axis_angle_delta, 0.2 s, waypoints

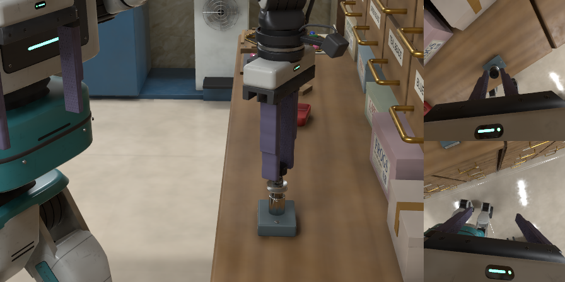R 309 -208 1063, 0 0 -100, 0 -100 0, 128. L 548 16 958, 0 1 -100, -5 -100 -1, 35. Camera 923 -834 1400, -45 80 -40, 87 49 -1

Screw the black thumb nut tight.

right position: 0.0 0.0 0.0
left position: 0.0 0.0 0.0; rotation: -0.02 0.00 1.00 27.5
